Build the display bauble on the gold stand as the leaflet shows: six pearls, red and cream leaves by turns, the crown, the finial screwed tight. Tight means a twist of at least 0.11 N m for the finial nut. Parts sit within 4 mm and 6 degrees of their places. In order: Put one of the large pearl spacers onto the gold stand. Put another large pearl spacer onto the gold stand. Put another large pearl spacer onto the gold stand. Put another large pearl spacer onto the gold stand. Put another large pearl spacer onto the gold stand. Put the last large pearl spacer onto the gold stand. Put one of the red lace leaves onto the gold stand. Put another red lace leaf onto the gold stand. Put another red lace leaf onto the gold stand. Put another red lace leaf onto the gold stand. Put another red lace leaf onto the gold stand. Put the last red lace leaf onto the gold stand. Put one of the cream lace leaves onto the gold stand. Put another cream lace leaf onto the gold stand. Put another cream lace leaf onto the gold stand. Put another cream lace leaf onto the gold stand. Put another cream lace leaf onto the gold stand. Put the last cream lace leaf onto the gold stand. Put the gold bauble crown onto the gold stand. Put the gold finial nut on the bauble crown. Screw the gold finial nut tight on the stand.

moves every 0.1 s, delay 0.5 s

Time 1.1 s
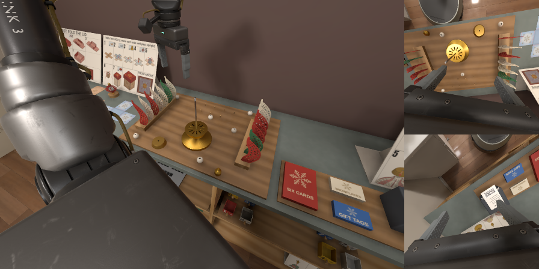C546 R659565246500600500431500572110e596492237 L476559375500600500431500572110e428485334

hold
R500497500 L500497500
R500490500e500491500 L500490500e500491500
R500482500e500482500 L500481500e500482500
R500475499e500475499 L500474499e500475499
R499472499e500475498 L499473499e501474498
R500473500e500476498 L500474499e501475498
R500478500e500478500 L500478500e500478501
R500486500e500482504 L500486500e498482504
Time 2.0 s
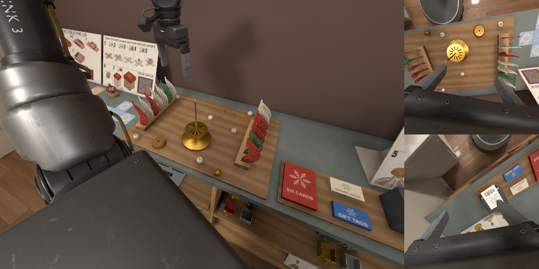C547 R659565246500600500431500572110e596493237 L476558376500600500431500572110e428485334

L500494501
hold
R500501500
hold
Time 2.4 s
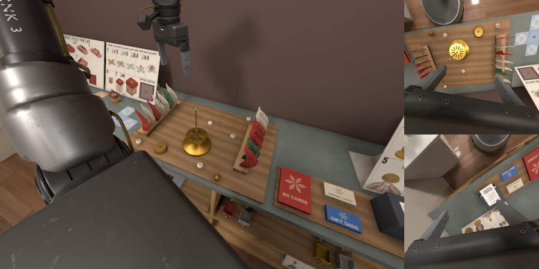C546 R659564247500600500430500572110e596492237 L476557375500600500431500572110e428485334

hold
L500499499
B500500502
B500500508
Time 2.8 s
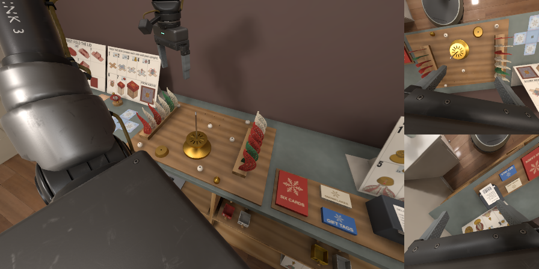C546 R659566246500600500431500572110e596492238 L476560376500600500431500572110e428485334

B500500515
B499500522
R499499501 L498500500 B499500529
B499500534
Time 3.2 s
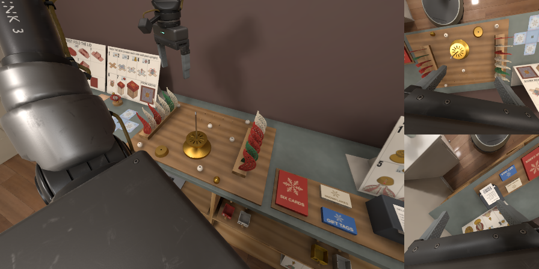C546 R659566246500600500431500572110e596492238 L476559376500600500431500572110e428485335

R499499501 B499500541
B499500546
B499500551
L499500500 B498500557
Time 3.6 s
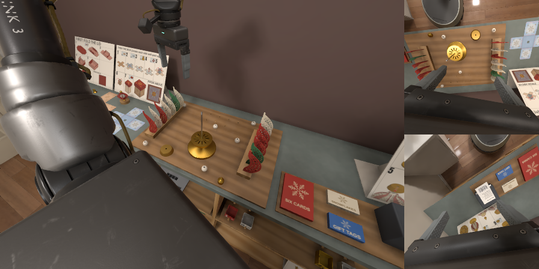C546 R659566246500600500431500572110e596492236 L476559376500600500431500572110e429485335

B498500562
R499499500 B498500566
R499499501 B498500570
B498500574
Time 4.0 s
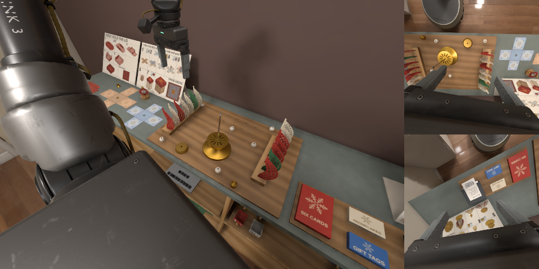C546 R659565247500600500431500572110e596492236 L476559375500600500431500572110e430485335

B498500577
R500500500 B498500580
B498500581
L499499499 B497500583
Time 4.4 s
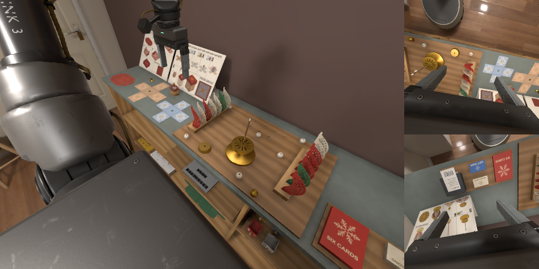C546 R659565247500600500431500572110e597492235 L476559376500600500431500572110e431485336

B497500584
B498500584
B498500584
L500500500 B497500585
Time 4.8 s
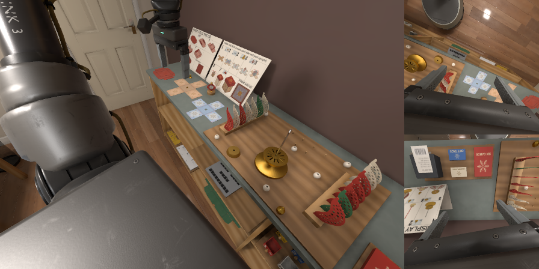C546 R659565247500600500431500572110e596492234 L476559375500600500431500572110e431485336

B497500584
B498500582
B498500579
B498500577
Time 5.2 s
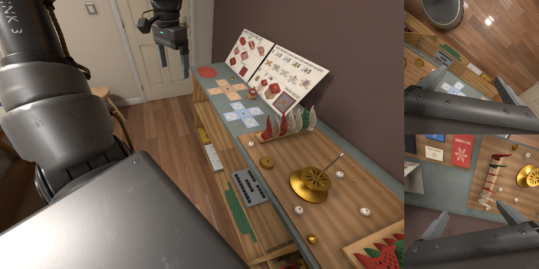C546 R659565247500600500431500572110e597492234 L476559375500600500431500572110e431485336

B498500572
B498500570
B498500567
L500500499 B498500561
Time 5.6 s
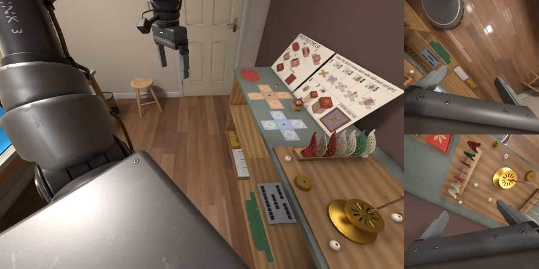C546 R659565247500600500431500572110e597492234 L476559375500600500431500572110e431485336

R500500499 B498500557
B498500550
B499500545
R501500498 L501499499 B499500540
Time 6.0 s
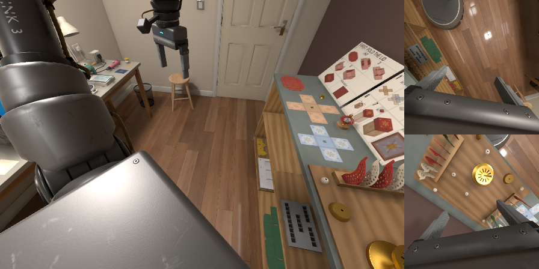C546 R659566247500600500431500572110e596492235 L476559375500600500431500572110e430485336

B499500534
R500500499 L501500500 B499500527
B499500521
B499500514
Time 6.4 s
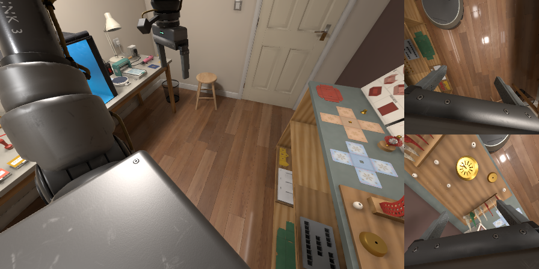C547 R659565247500600500431500572110e597492236 L476559375500600500431500572110e430485335

R501500498 L502499500 B500500508
B503500502
B512500499
B525500498
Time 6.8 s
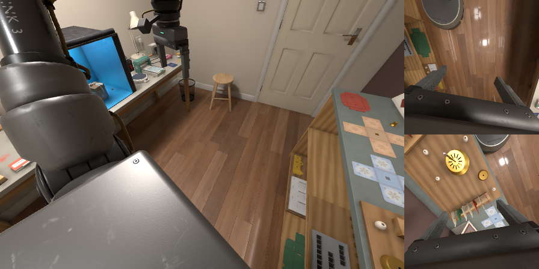C547 R659565247500600500431500572110e596492237 L476559375500600500431500572110e429485335

B538500497
B548500496
B555500496
B560500496
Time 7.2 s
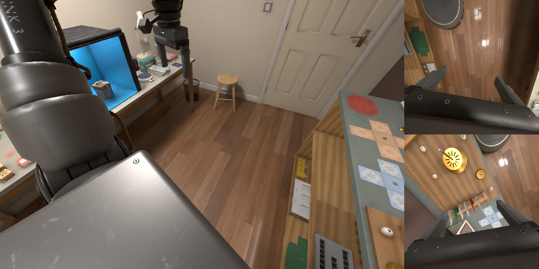C546 R659565246500600500431500572110e596492238 L476559376500600500431500572110e428485334

B563500497
B560500497
B557500497
B549500498
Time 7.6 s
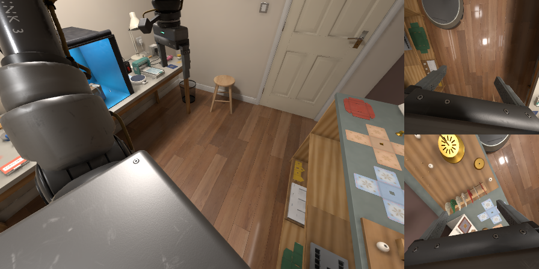C546 R659565246500600500431500572110e594492235 L476559376500600500431500572110e426485332

B539500498
B527500498
B514500499
B503500498
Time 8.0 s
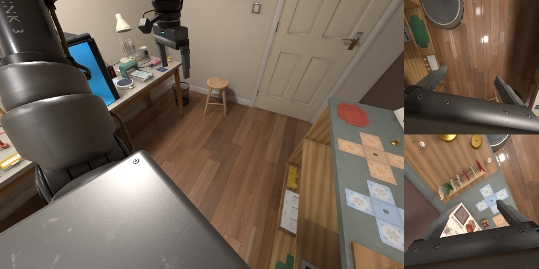C547 R659566246500600500431500572110e594492235 L476559376500600500431500572110e425485332

B499500493
B499500485
B500500476
R503502500 L504501501 B501500466
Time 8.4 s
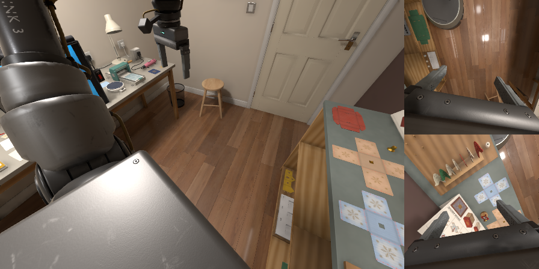C547 R659566246500600500430500572110e594492236 L476560375500600500431500572110e426484333

B501500458
B500500451
L500498498 B500500445
B500500439
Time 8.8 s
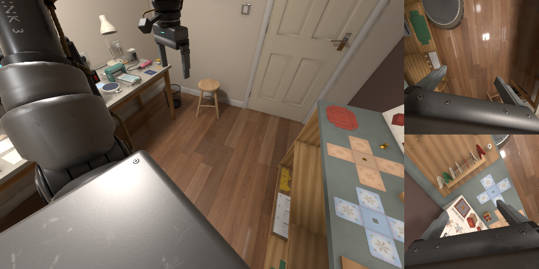C546 R659565246500600500431500572110e597492239 L476559376500600500431500572110e428485334

R500500499 L501500500 B501500432
B501500429
L502500500 B501500425
B501500420
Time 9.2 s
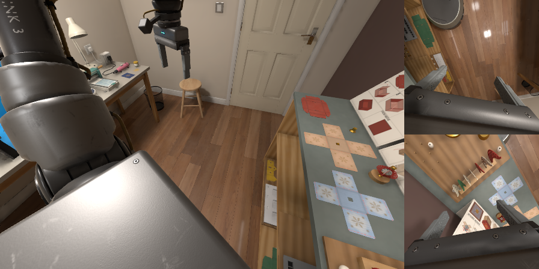C547 R659566246500600500431500572110e595492239 L476559375500600500431500572110e425485333

B501500419
R500499498 B500500418
B500500418
B501500419
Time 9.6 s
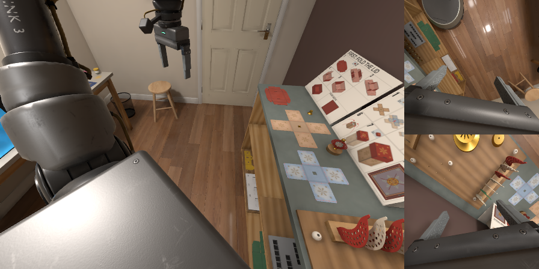C547 R659566246500600500431500572110e595492240 L477559376500600500431500572110e425485332

R499500500 L500500500 B501500420
B501500423
B501500426
B501500429
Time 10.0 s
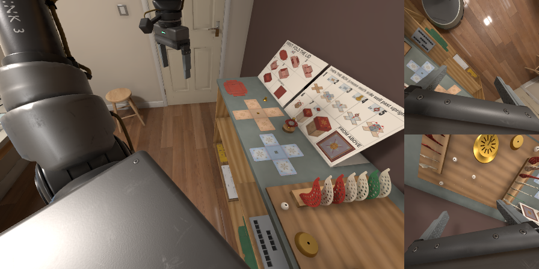C546 R659565246500600500431500572110e595492241 L477559376500600500431500572110e425485333

B501500435
B501500440
L498500500 B500500446
B500500455
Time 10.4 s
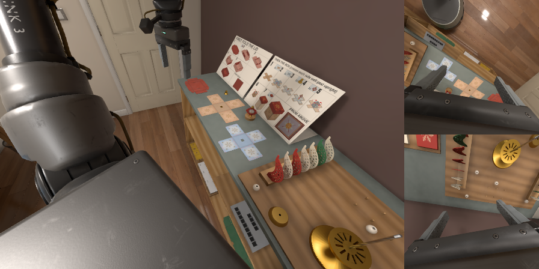C547 R659566246500600500430500572110e595492240 L477559376500600500431500572110e425484332

R499499501 B501500461
B501500468
B500500476
L499500500 B500500486
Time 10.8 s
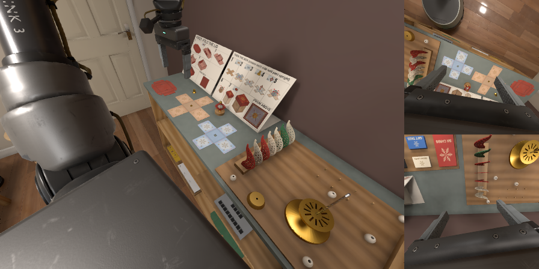C546 R659566246500600500431500572110e595492240 L477559376500600500431500572110e426484333

R499500501 L497500500 B500500494
L497500500
hold
hold
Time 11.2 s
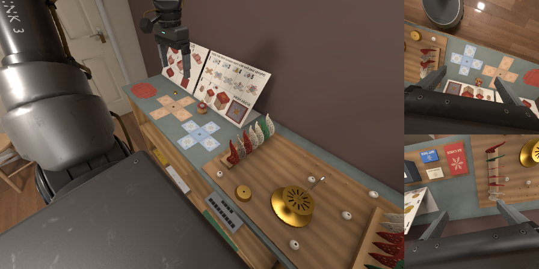C546 R659565246500600500431500572110e596492238 L477559376500600500431500572110e427485334

hold
hold
hold
R499499500
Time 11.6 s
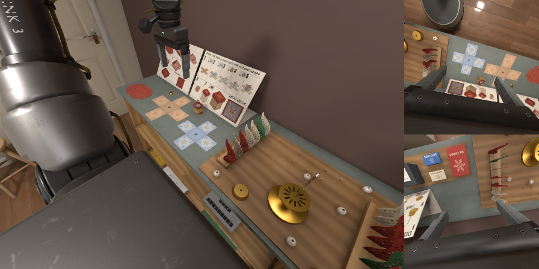C546 R659566246500600500431500572110e596492238 L476559376500600500431500572110e428485334

hold
hold
hold
hold
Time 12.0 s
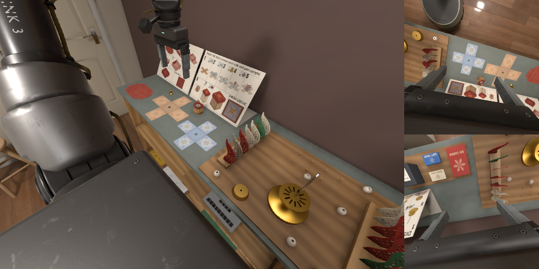C546 R659566246500600500431500572110e596492238 L476559375500600500431500572110e428485334

hold
L498500500500502499500
L497501500500504498500
L495502501499507497500
L493503501499509497500
L492503501499511495500
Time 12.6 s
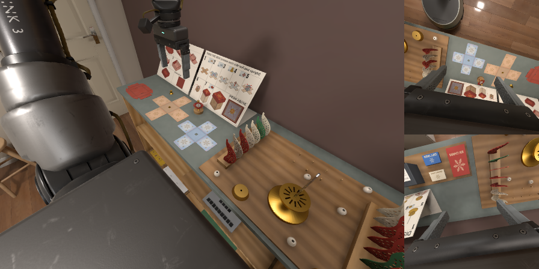C546 R659565246500600500431500572110e596492238 L476559375500600500431500572110e428485334

L492504500499514494500
L491506500499516493500
L490508500499519492500
L490509500500521491500
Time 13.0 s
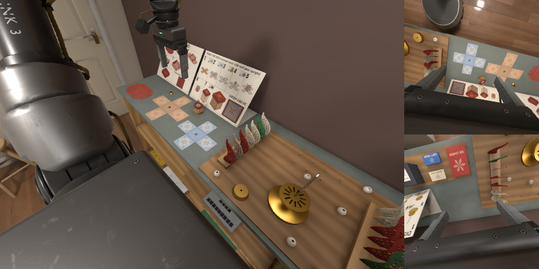C546 R659565246500600500431500572110e596492238 L475560376502600500434502575110e426486334

L491510500501523490500
L492512499502526488500
L494514498502528487500
L496515497504530485500
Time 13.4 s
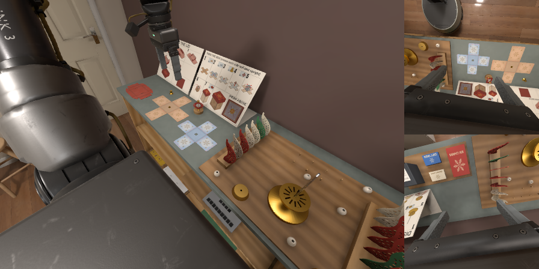C546 R659565246500600500431500572110e596492238 L472561376510599497449507586110e419489334

L499516497506532484500
L503518496507534483500
L507519494509535482500e480537507
L511519493511536480500e481541508
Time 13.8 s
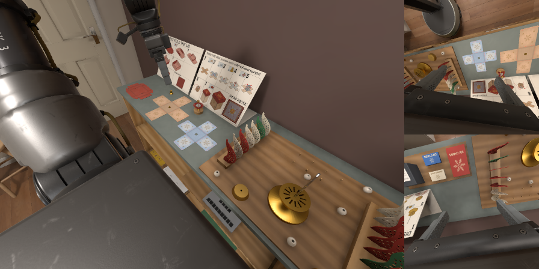C546 R659565246500600500431500572110e596492237 L469565376522597493480512597110e409497334

L515518492513537479500e485543510
L519517491514537478500e490541511
L523517490516538477500e494541512
L527515489518538475500e498542513
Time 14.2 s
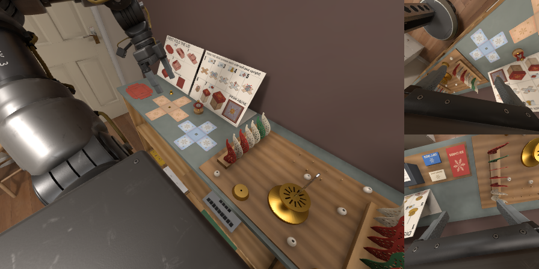C546 R659565246500600500431500572110e596492238 L468572375538591486525504597110e399509336

L531512488520538474500e503542515
L533509486522537473500e507541515
L535507485523536473500e510537516
L537505484524535472500e515535517
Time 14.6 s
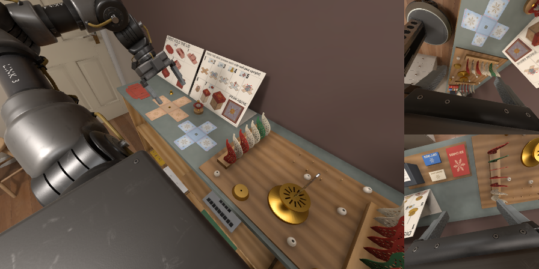C546 R659565246500600500431500572110e596492238 L474579372554581477566476571110e393525339

L539503482524534471500e517533517
L540499481524532471500e520530517
L539497479525531471500e522525517
L538495478525530471500e525521517
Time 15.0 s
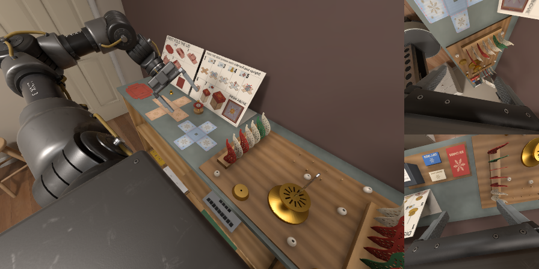C546 R659565246500600500431500572110e596492237 L485584367565568466576438521110e393541345

L536493478524528472500e527519516
L534492477522526472500e526515515
L532491477521525473500e528512515
L530490476521523474500e527510513
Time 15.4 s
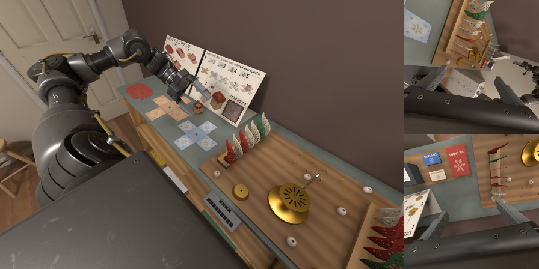C546 R659565246500600500431500572110e596492238 L500586360570554454543416467110e400555352

L527490477519521475500e526507512
L524491478518520477500e526505511
L521491480516518479500e524501510
L519491481514516481500
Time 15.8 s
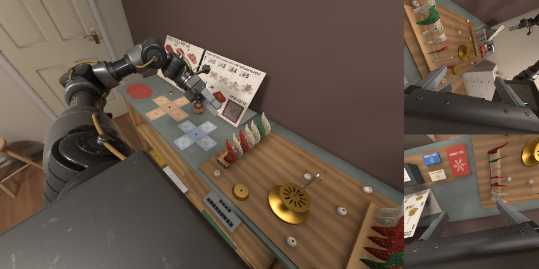C546 R659565246500600500431500572110e596492238 L515583351569544443491427433110e410562358

L517491482512514482500
L514493484511512485500
L511494487509510487500
L508495490507508490500e511497504
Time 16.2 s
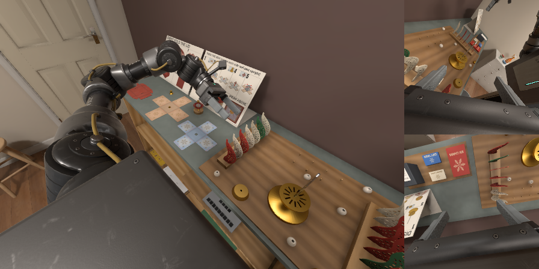C546 R659566246500600500431500572110e596492238 L526580342564538433448457426110e421566363

L506497493505506493500e507495502
L504498495503504495500e505497502
L502498497e502500500
L500499499501500499500
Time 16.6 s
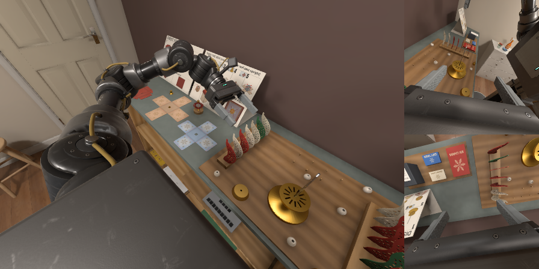C546 R659565246500600500431500572110e596492238 L533576335559536428427486433110e430566366

hold
hold
hold
L497509499501499502460
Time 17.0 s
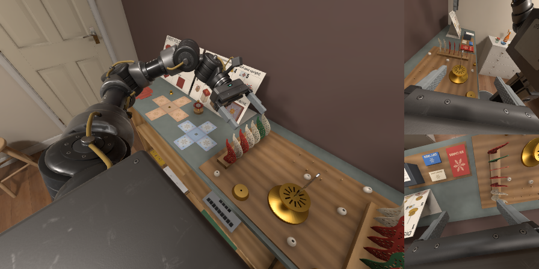C546 R659565246500600500431500572110e596492238 L535575332556535425420499440110e433565368

L494521498503497504460
L488539496507493506460
L482553495510491508460
L478563494512489511460
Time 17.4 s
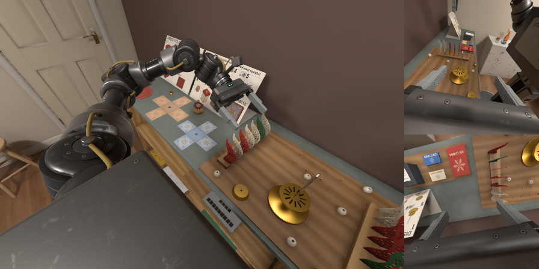C546 R659565246500600500431500572110e596492238 L535575332556535425420500440110e433565368

L477567494512489512468
L477568494512489513500
L477567494512489513500
L478563495511489513500
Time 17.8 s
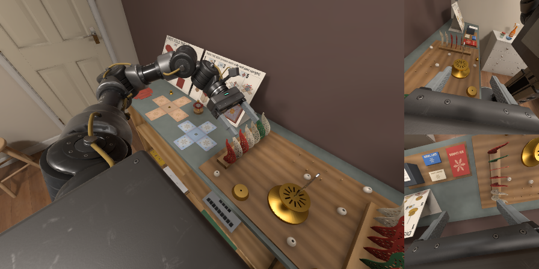C546 R659566246500600500431500572110e596492237 L532585331559543431424500435082e429566366

L479556495509490512500
L484541496507493509500
L490526497504496506500
L496513499502498503500
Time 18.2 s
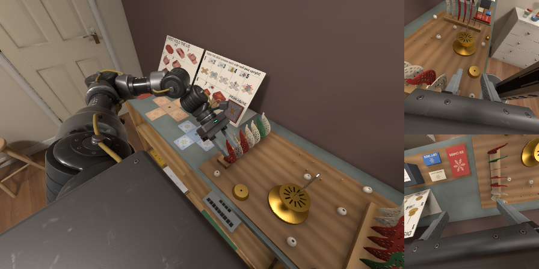C546 R659565246500600500431500572110e596492238 L524611329559562448435499424042e421568363

hold
L500500500
hold
hold
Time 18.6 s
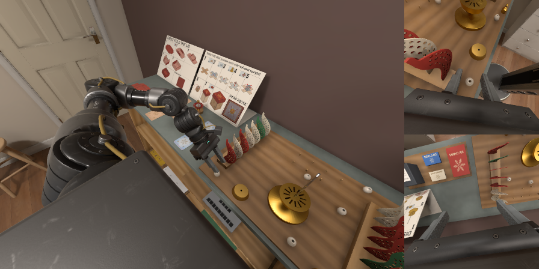C546 R659565246500600500431500572110e596492238 L517631327554575463444500417042e418573361

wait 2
L500505499
L500512499
L500521499
L500525499
